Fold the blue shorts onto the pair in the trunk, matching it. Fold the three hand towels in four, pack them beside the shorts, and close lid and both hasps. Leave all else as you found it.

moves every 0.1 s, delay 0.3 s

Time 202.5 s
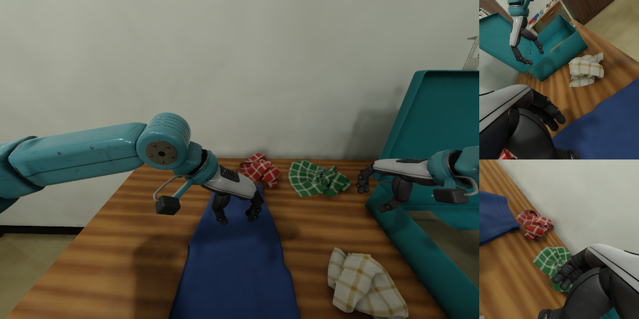C533 R578574323499600505477495597041t515519624i521575625m504576625e632551244 L497577311500600500403500475042t515481624i521424625m504425625e405537291 E500534

R464512527499498499500 L485512532501483501500
R464513527499498499500e470508534 L489513533500483500500
R464514528499497500500 L493514535500483500500
R463515528 L496514536501484500500
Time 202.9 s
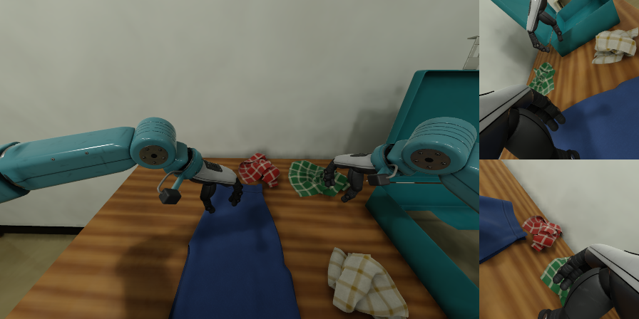C533 R563579334500600502474498596042t515519624i521575625m504576625e621562264 L488581324500600500413500451042t515481624i521424625m504425625e399538288 E500534

R463517528500498500500 L498515538501485500500
R462519528501498500500 L498516539500486500500
R463520528501498500500 L499517540500486500500
R463521527501498500500 L499518541501486500500e522506510
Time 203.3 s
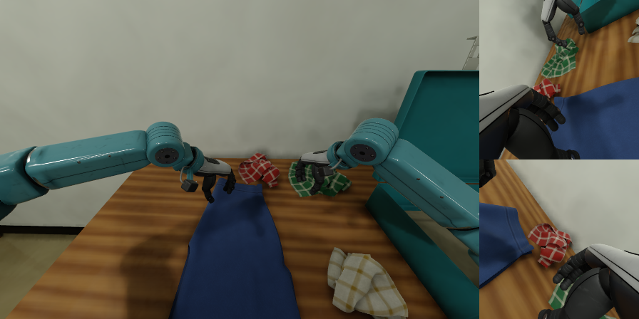C533 R547585346500600500471501596042t515519624i521575625m504576625e607566278 L485587339500600499427500432042t515481624i521424625m504425625e402540289 E500534

R464521527501498501500 L500519542501486500500e525506510
R465522527501498501500 L500519542501487500500e528507510
R468521524 L500518539501488501500
R472519521501499500500 L501515534501490500500
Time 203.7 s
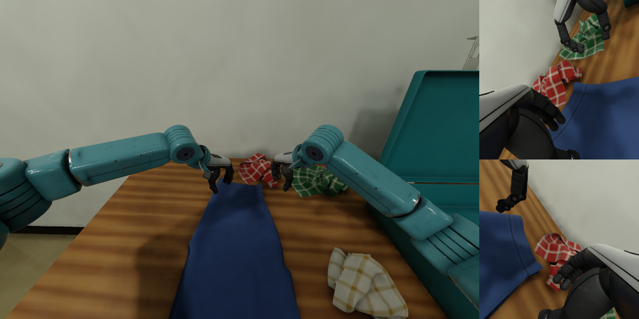C533 R532593357501600499468501595042t515519624i521575625m504576625e592568287 L485595356500600499443499418042t515481624i521424625m504425625e410544293 E500534

R478515516 L501512527501492500500
R485510512501499501500 L501509520501494500500
R492506507 L501505511
hold
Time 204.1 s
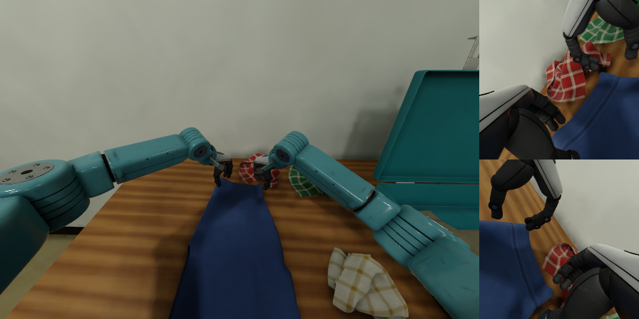C533 R519601367501600500466501594042t515519624i521575625m504576625e577569292 L484602371500600499457499410042t515481624i521424625m504425625e422547297 E500534

hold
R501500500500500500500
R501500500
R500500500
